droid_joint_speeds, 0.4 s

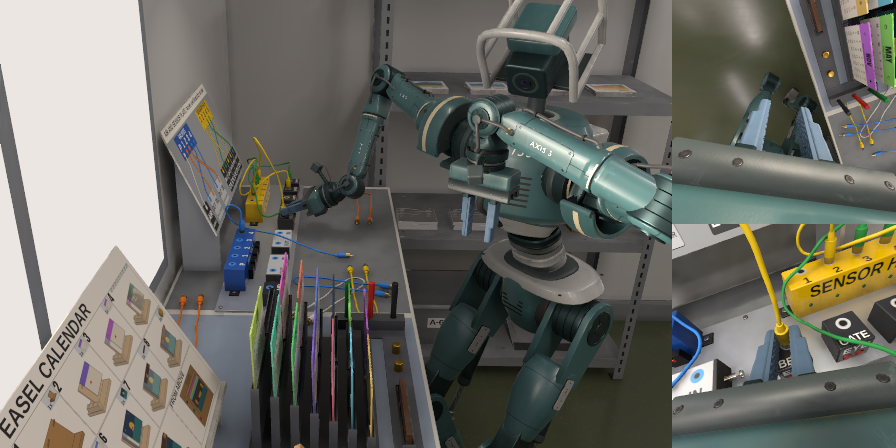R joints 36 107 -99 118 -29 -57 -34, 280 -623 62, 65 -63 -42, -69 -72 1, 14. L joints 114 47 -81 121 118 -104 -82, 330 168 321, 0 0 -100, 34 -94 0, 32. Torso joints 381. Base. Camera 1121 914 807, -50 -76 -41, -84 54 2

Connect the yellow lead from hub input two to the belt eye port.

[0.00, 0.06, 0.02, 0.07, -0.04, -0.09, -0.01, 0.94, 0.00, 0.03, 0.01, 0.02, 0.01, 0.00, -0.01, 0.71, -0.001, 0.000, 0.000, 0.000]
